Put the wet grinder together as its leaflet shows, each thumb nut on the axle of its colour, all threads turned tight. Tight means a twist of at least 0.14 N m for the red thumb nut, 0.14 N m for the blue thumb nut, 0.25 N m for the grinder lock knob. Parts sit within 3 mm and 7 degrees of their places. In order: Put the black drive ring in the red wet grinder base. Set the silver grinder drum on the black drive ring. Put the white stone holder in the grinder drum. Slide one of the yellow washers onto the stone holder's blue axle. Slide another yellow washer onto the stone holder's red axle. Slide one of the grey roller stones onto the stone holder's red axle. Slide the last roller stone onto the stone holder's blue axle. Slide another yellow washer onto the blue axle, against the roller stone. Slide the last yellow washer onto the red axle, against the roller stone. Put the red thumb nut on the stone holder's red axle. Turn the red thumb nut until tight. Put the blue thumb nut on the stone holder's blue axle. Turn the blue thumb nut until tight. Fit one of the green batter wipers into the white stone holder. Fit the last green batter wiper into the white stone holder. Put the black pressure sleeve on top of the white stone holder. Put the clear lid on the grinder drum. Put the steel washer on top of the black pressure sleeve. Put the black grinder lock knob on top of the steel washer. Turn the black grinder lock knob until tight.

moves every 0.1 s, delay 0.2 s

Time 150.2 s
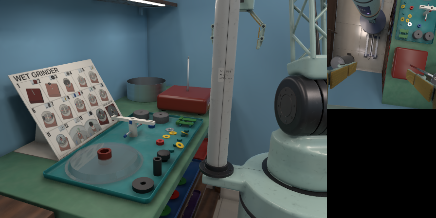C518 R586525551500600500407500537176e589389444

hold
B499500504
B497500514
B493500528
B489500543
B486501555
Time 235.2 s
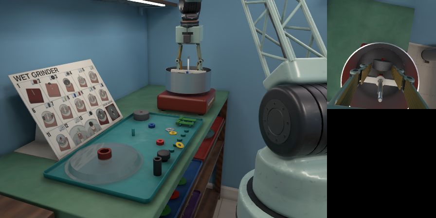C518 R537560580503600508594500466080e554418472

R500455499500510501500
R499449499499512501500
R498448497499513501500
R497453495499514501500
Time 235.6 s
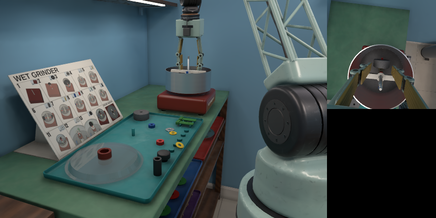C518 R537550580502600508591501459080e555414469

R494462490499515501500
R492470486499515501504
R488480481498515501500
R485488478498516501500
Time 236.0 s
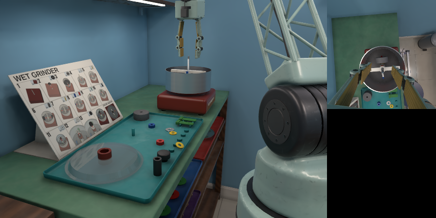C518 R536530578502600507581503442080e555409462

R483498474498517501500
R481504470499517501500
R478514465499517501500
R475521462499518501500
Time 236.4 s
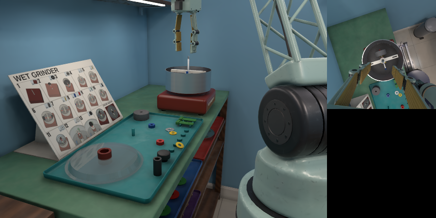C518 R530524569502600506565503424084e554405454

R474526459498518501500
R473529459498519502500
R472531461498519502500
R471532464498519502500
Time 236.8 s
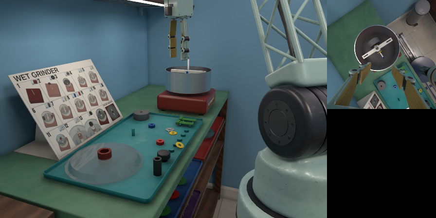C518 R520532554502600505544503410084e550401446

R468534469498518502500
R467536474498518502500
R464538479498518502500
R463539483498518502500
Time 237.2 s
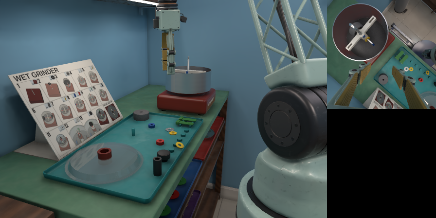C518 R507546539502600504517503402084e544400443

R461539486498519502500
R460541489499519502500
R460541491499518502500
R463539492499517502500
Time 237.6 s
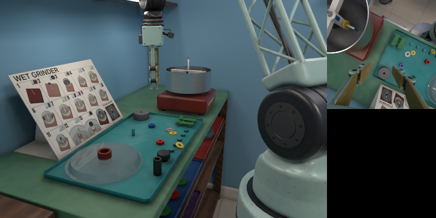C518 R492562532502600501490502401084e534405448

R474532495499512502500
R485524497500506502500
R494512499
hold
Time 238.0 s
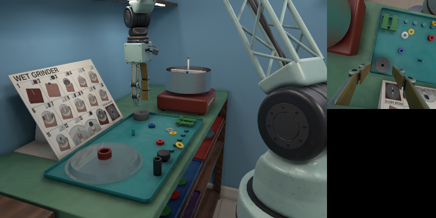C518 R477578529502600500467500406084e522414455

hold
R501499501500500501500
hold
hold
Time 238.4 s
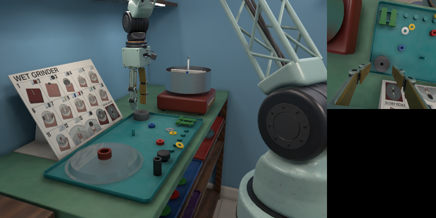C518 R476581529501600500466500406084e520415456

R500511500
R500522500
R500528500
R500522500
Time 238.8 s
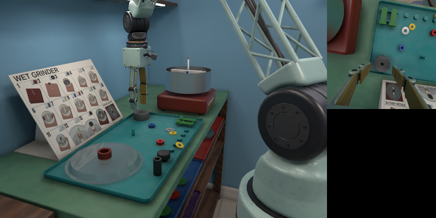C518 R476582529500600500465500406084e520415457

R500513500
hold
hold
R500500500500500501486
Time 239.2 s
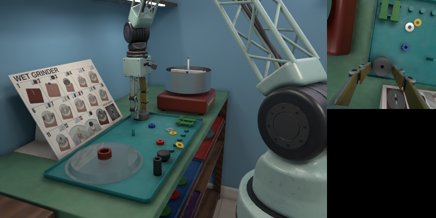C518 R476591529500600499465500406084e518420461

R500500500
hold
hold
R500500500500500499497
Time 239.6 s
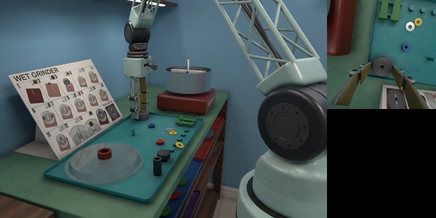C518 R476591529499600500465499406076e518420461

hold
hold
R502488501501502500500
R505474502501504500500
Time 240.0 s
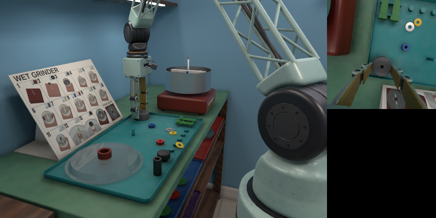C518 R476591529500600499465500406071e518420461

R513458506500511501500
R520452511500518500500
R526449514500523500500
R527449514500524500500
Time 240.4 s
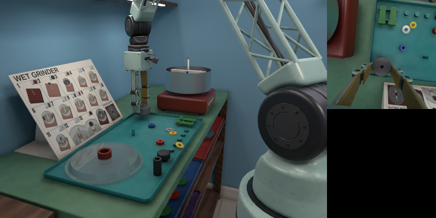C518 R478582530500600500459500409071e522415457

R528450514499525500500
R528450515499525499500
R529450515500525499500
R529450515500525499500
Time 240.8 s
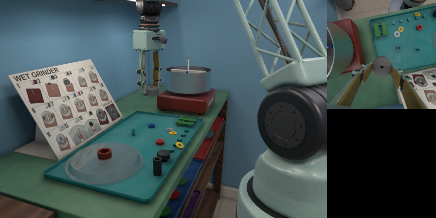C518 R489562535499600500431499428071e533407450

R529451514500525499500
R528452515500525499500
R529456518500525499500
R531462522499525499500
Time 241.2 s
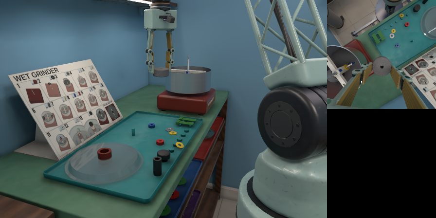C518 R501541541499600500410499457071e542401444

R533473528499525499500
R535481533500525499500
R537490538500524499500
R537496540500523499500
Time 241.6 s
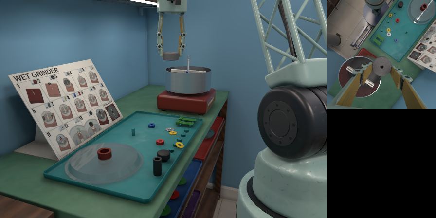C518 R514526549499600500400499492071e549400444

R533499537500521498500
R526502528501517498500
R514510516501509499500
R506518505500503500500
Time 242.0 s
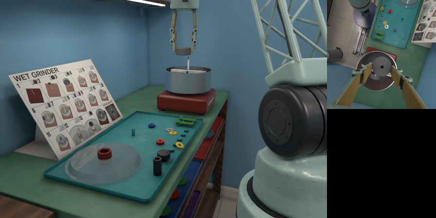C518 R529523564499600499403499525071e554405454

R500523501499500500500
R500523502497500500500
R502523506495500501497
R503520510495500502497
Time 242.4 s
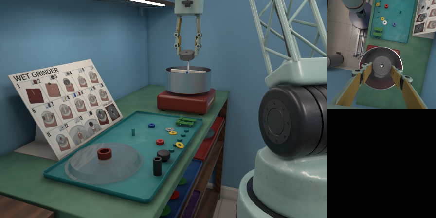C518 R533529568499600498406500534071e556408460

R503515509496500502500
R502509506
R501505502
hold
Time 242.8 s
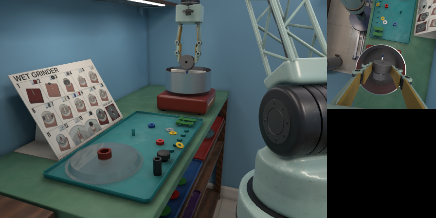C518 R534538571497600491406500534071e556414469

hold
R499498496502502500490
R496495489502504499490
R491495477502504499490
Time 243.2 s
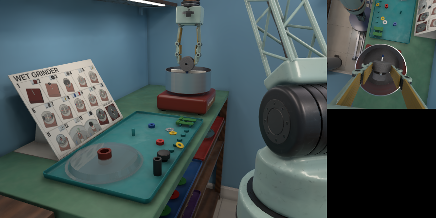C518 R534539571497600491406500534070e556415470

R488499470
R489508469
R490518474
R493526484
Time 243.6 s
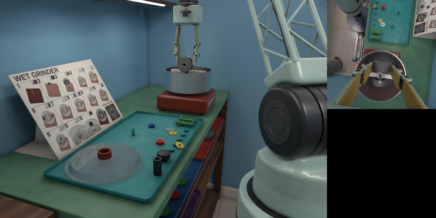C518 R530539562498600494407500538070e555410462

R497528492
R499528498
R500528500
R500524500
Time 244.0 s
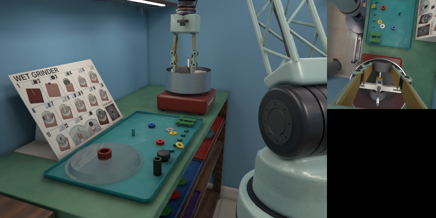C518 R528550556498600493407500538070e553408460

R500518500
R500509500
hold
R502499503
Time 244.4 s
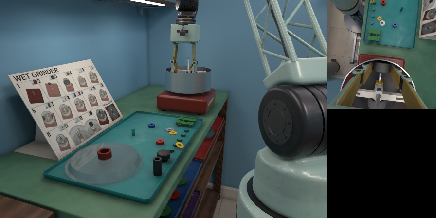C518 R527559556497600493407500538070e552412464

R503500506
R504500510
R505500514
R507500517
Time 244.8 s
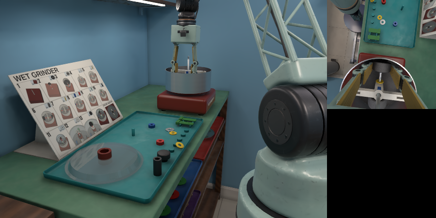C518 R528559558497600493407500538070e552412465

R507500518
R506500517
R505500514
R503500507
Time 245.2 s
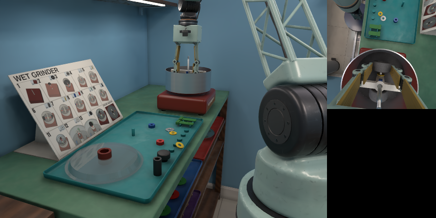C518 R531559564497600492407500538070e553416470

hold
hold
R500501500500500500510
hold
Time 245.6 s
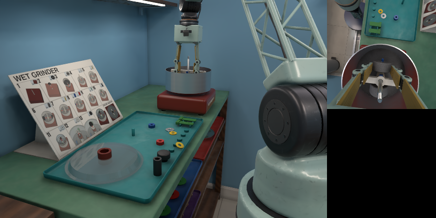C518 R532559567497600493407500538070e554417472

hold
hold
hold
hold
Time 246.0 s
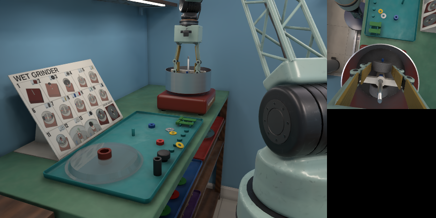C518 R532559567497600492407500538080e554417472

R500488500
R500475499501500500500
R499463496
R498462492500500500460
R497467486499500500460
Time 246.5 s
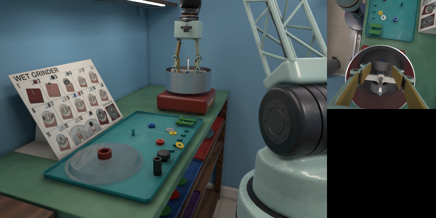C518 R532553567497600493407500538080e554416470

R496474480499500500460
R494483474500500500460
R492491469
R491501462
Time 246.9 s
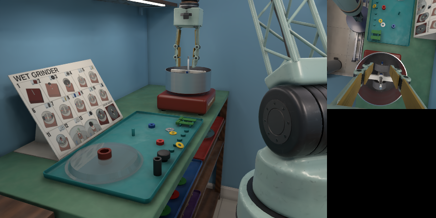C518 R531540560497600494408499538058e555409461

R491509457
R490515452
R489518450
R489520449499500499500
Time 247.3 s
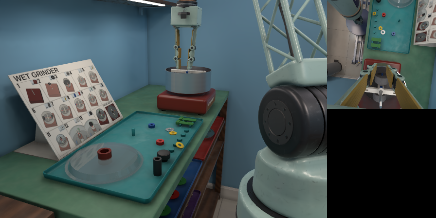C518 R527542545497600495408499538038e554402449

R488521449
R488520448499500500500
R489520449
R489520449
